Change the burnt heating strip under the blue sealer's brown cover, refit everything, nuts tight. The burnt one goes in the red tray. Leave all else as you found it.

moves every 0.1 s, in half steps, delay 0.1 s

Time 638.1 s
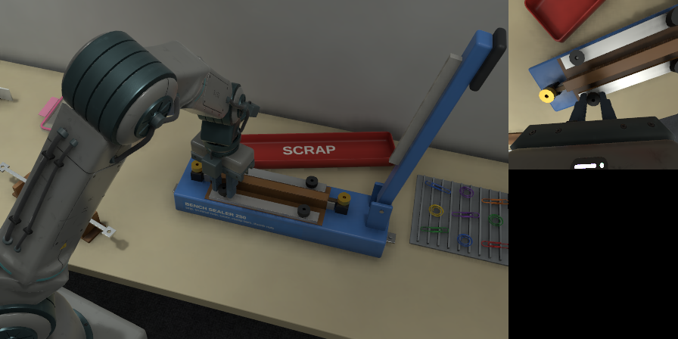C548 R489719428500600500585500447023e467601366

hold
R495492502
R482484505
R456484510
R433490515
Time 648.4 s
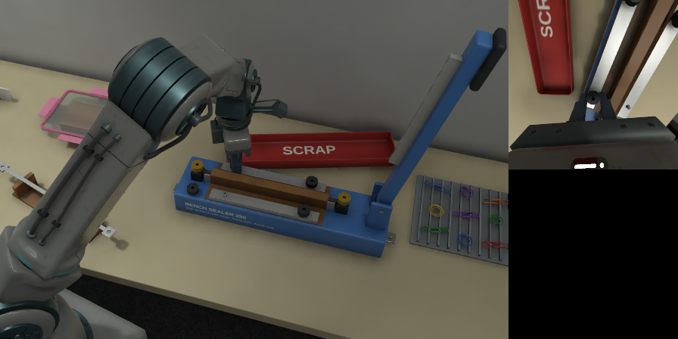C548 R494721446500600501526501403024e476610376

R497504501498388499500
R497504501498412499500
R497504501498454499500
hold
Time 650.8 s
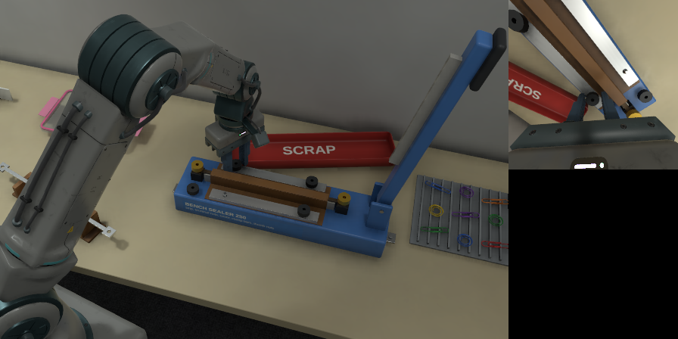C548 R495721446500600501416500446030e466606383

R500498500502608501500
R500498500502608501500
R500500500500610500500
R500500500500610500500e479500517
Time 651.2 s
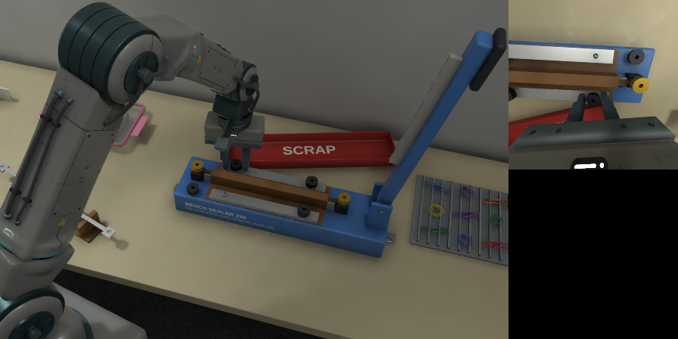C548 R494721446500600500403500523030e459605387

R500500500502610501500
R500500500502610501500
R500500500502608501500
R500500500500608500500
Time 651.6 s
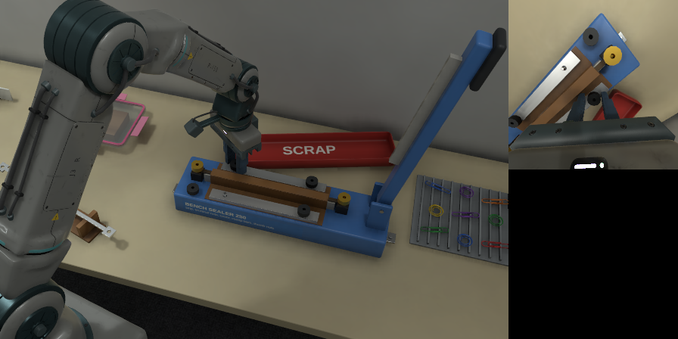C548 R495721446500600500450500586030e455605391

R500500500500610500500
R499500502500610500500
R500500500502610501500
R501500498502608501500
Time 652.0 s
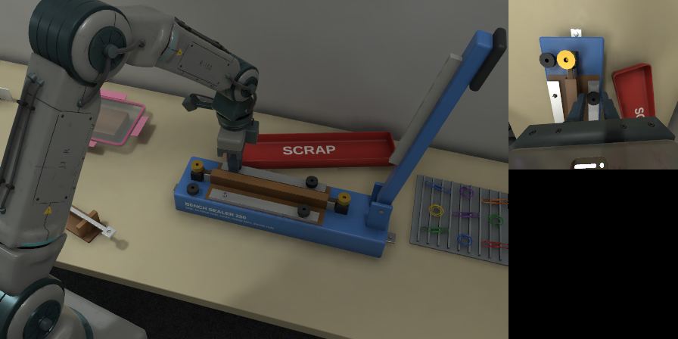C548 R494721446500600500527500596030e449605396

R499500497500608500500
R497500501500610500500
R499500502500610500500
R500502500500610500500
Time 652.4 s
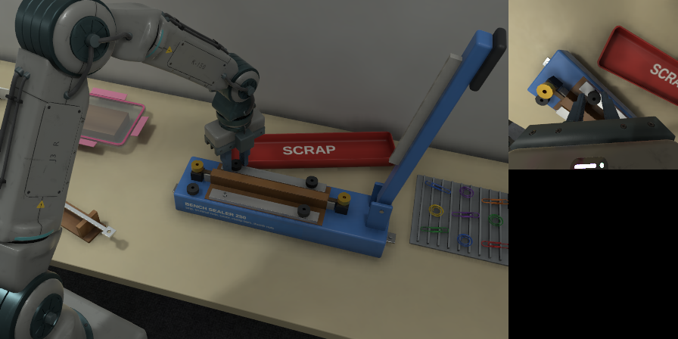C548 R494721446500600500588500547030e443606400

R500502500500608500500
R500500500501608498500
R500500500502610501500
R500500500502602501500
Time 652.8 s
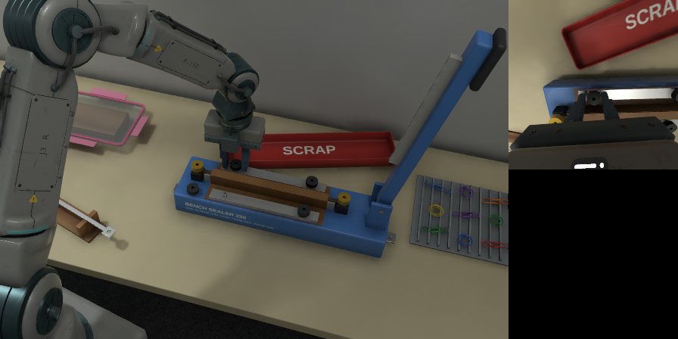C548 R494721446500600500598500479030e437608405

R501500498500564500500
R498500499500524500500
hold
hold
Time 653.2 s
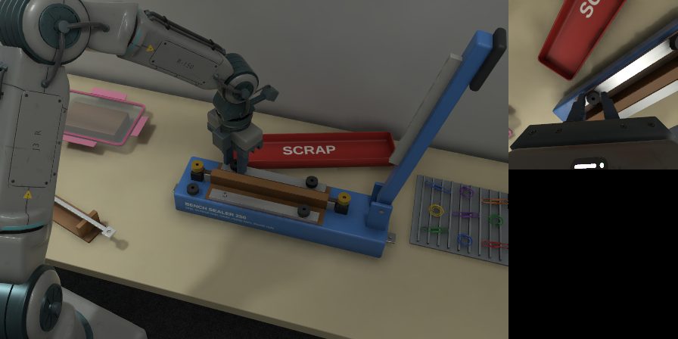C548 R494721446500600500569500428030e433610408

R500500500498500499470
hold
hold
hold
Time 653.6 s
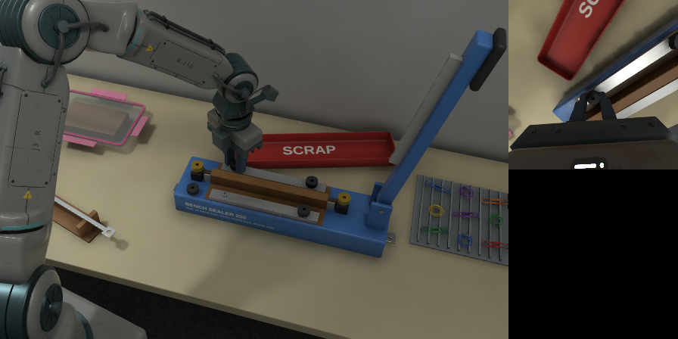C548 R494721446500600500569500427023e433610408

R500500500500492500500
R500500500500454500500
R500500500500412500500
R500500500500392500500
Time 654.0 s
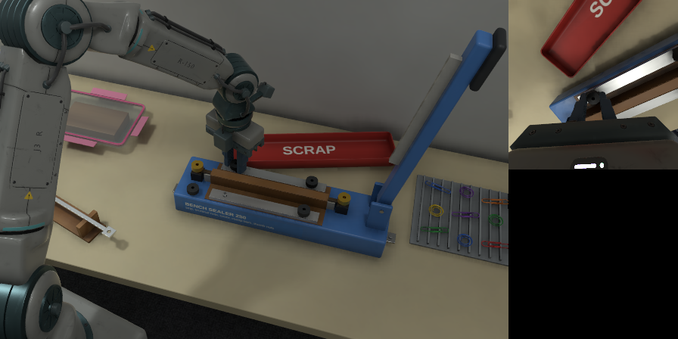C548 R494721446500600500583500445023e434610407

R500500500500388500500
R499500502500388500500e533486471
R499498502498388499500
R497498501498388499500
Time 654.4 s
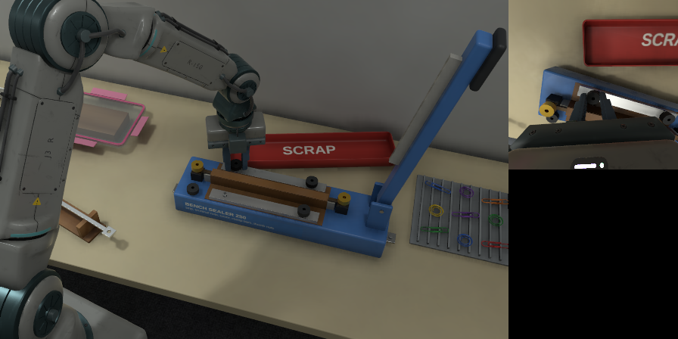C548 R495721446500600500597500523023e441607402

R497498501500388500500
R497498501500388500500
R496498500500386500500
R496498500500386500500
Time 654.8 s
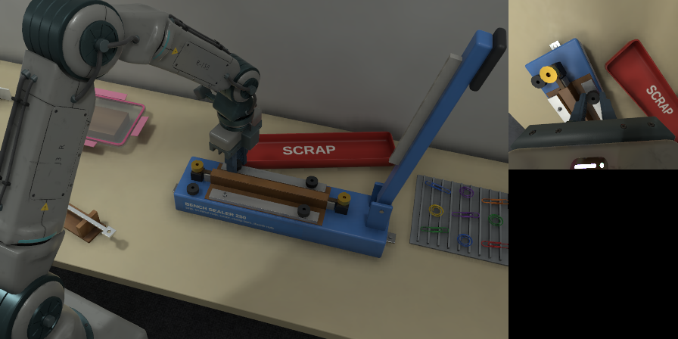C548 R495721446500600500549500587023e447606397

R496498498500388500500
R495498497498388499500
R495498497497388501500
R495498496497388501500
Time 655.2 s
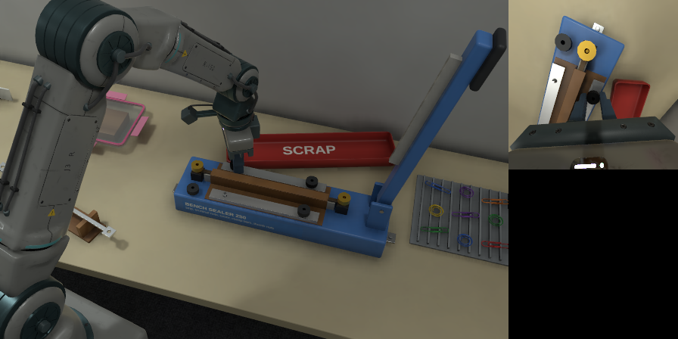C548 R495721446501600501469500595023e452605393

R495498496497388501500
R495498496496388500500
R496498494496388500500
R496498494496388500500e532504478
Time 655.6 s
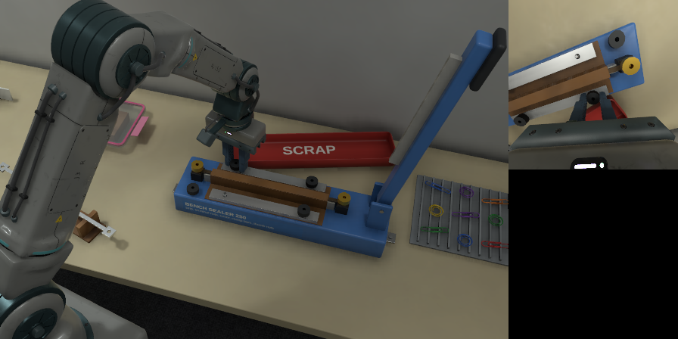C548 R495721446500600501409500542023e458605389

R496498494496388500500
R498498495496388498500
R499498493496388498500
R499498493496388498500
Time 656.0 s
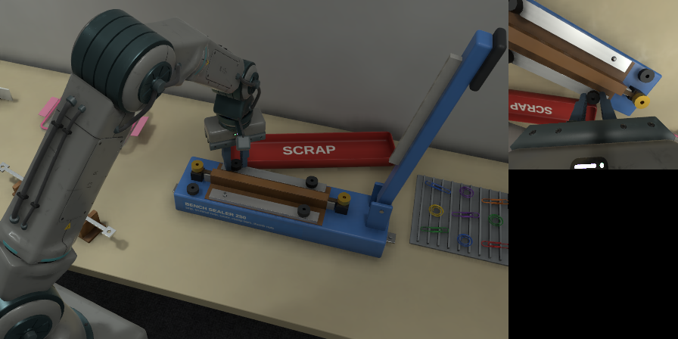C548 R494721446500600501408500461023e464606384

R501500494498388499500
R501500494498388499500
R502500496498388499500
R502500496496388498500
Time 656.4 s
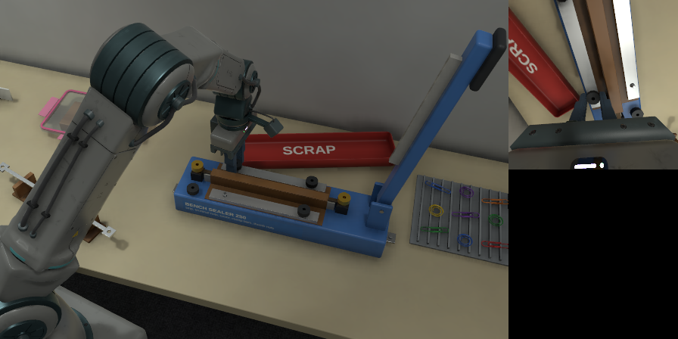C548 R494721446500600501466501406023e470608380

R502500496496388498500
R502500496497388501500
R502500496497388501500
R501500498498388499500e540526476
